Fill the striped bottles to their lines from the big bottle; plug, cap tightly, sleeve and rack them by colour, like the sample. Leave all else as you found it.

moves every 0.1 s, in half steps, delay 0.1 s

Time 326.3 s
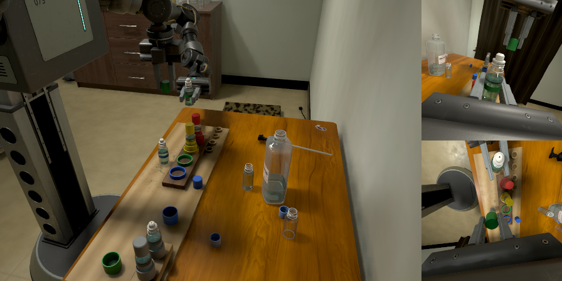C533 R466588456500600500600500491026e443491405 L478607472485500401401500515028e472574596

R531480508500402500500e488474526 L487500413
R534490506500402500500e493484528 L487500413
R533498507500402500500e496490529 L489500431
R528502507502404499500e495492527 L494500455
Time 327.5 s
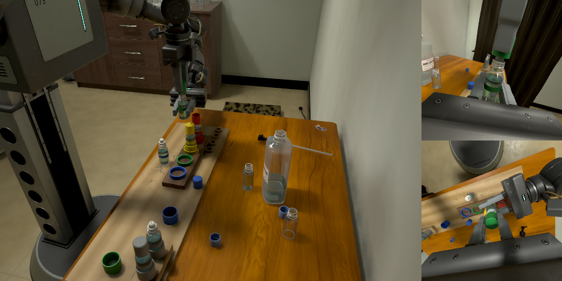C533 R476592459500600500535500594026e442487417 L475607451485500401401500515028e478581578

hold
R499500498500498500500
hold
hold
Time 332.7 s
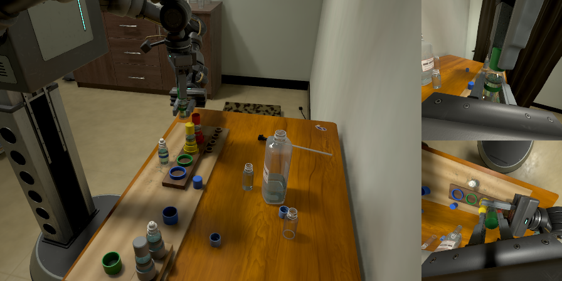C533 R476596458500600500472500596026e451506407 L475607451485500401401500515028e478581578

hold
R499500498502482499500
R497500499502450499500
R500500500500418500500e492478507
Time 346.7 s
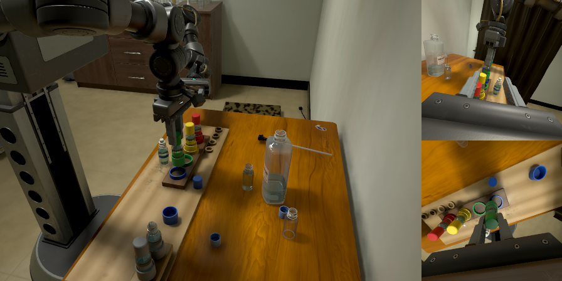C533 R474615428500600500460500408025e446519378 L478607471485500401401500515052e472575594

R516500543502486499500
R507500519
hold
hold
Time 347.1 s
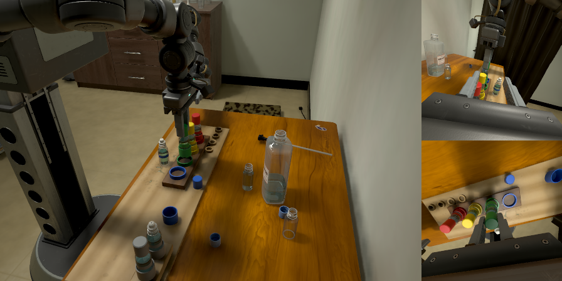C533 R477615436500600500468500405025e450520388 L478607471485500401401500515052e472575594

hold
hold
R498504501
R496510501
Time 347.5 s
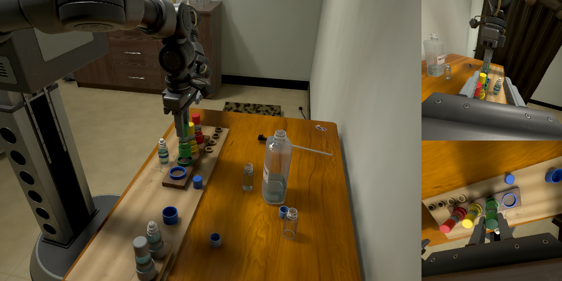C533 R477615436500600500468500405025e449520388 L478607471485500401401500515052e472575594

R494520502
R496524501
R498526501
R500524500
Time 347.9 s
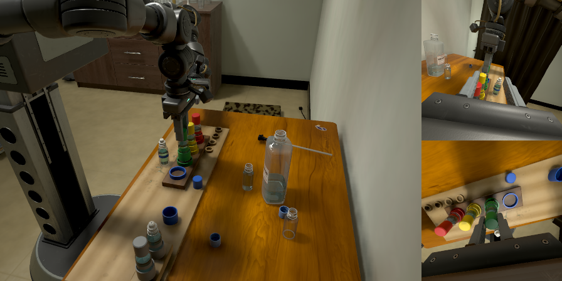C533 R476619436500600500468500405025e450522388 L478607471485500401401500515052e472575594

R500518500
R500510500
hold
hold
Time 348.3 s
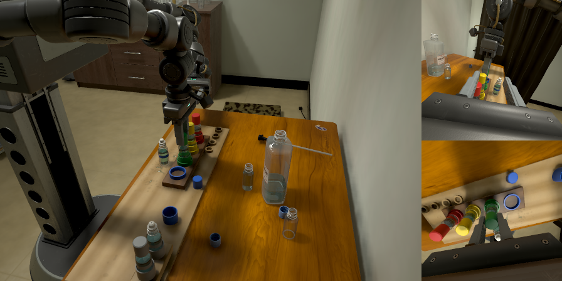C533 R476622437500600500468500405025e451525388 L478607471485500401401500515052e472575594

hold
hold
hold
hold
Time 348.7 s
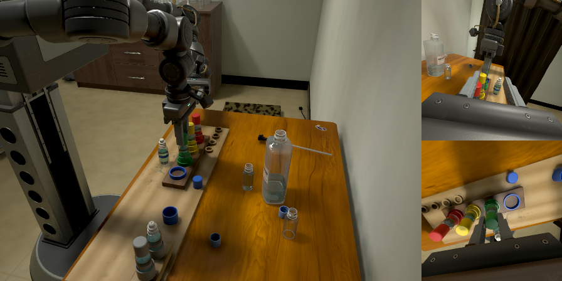C533 R476622437500600500468500405025e451525388 L478607471485500401401500515052e472575594

hold
hold
hold
R499502498500500500516
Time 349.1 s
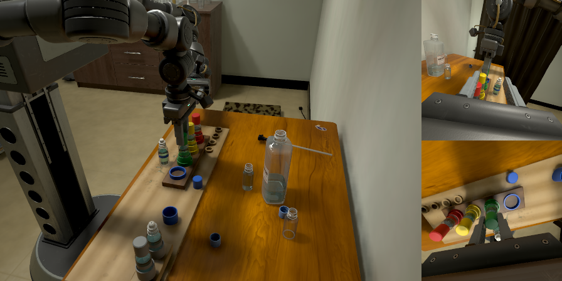C533 R476622437500600500468500405025e451525388 L478607471485500401401500515052e472575594

hold
hold
hold
hold
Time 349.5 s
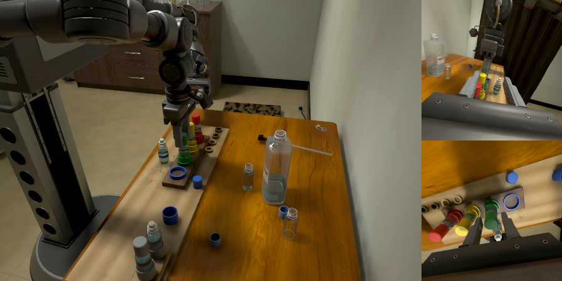C533 R476622436500600500468500405041e451525388 L478607471485500401401500515052e472575594

hold
R498492501
R500480500
R496462501
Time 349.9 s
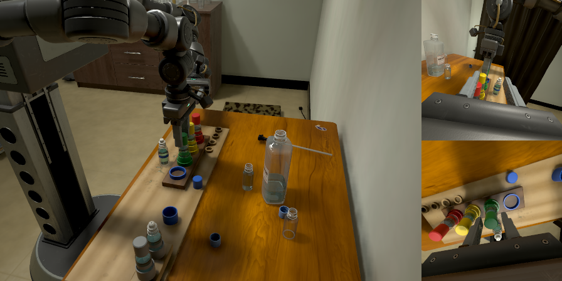C533 R476621436500600500468500405041e450525388 L478607471485500401401500515052e472575594

R491442504e491452499
R478440508500500500505
R458456514
R442490517
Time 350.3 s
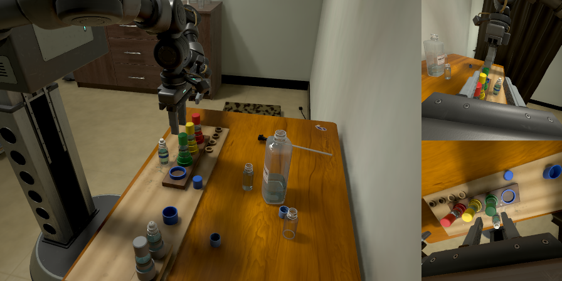C533 R473611437500600500468500405045e449517387 L478607471485500401401500515052e472575594

R436520518
R445536514
R463534510
R481522505
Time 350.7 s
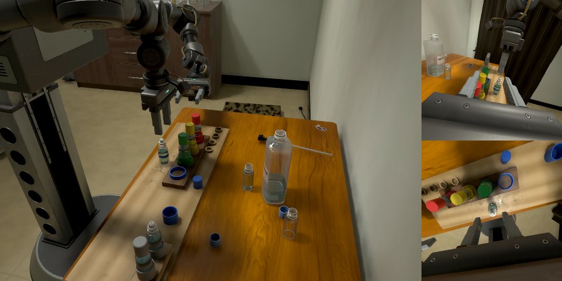C533 R462615441500600500468500405046e449518387 L478607471485500401401500515052e472575594

R493510503
R498502501
hold
hold
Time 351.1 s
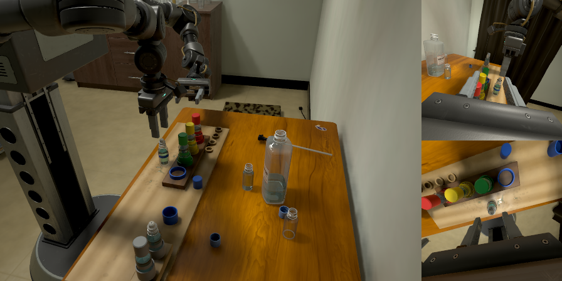C533 R460617441500600500468500405046e450521387 L478607471485500401401500515052e472575594

R500500500
hold
hold
R500510500
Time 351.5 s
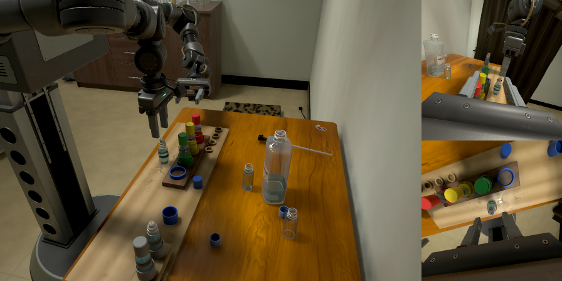C533 R460617441500600500468500405046e450521387 L478607471485500401401500515052e472575594

R500522500
R500544500
R500560500
R500568500
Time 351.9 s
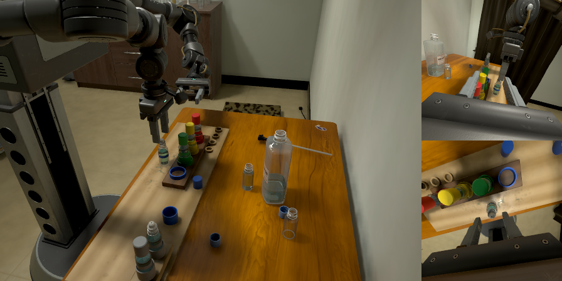C533 R460623441500600500468500405046e450524388 L478607471485500401401500515052e472575594

R500562500e506544511
R499544498
R499526498
hold
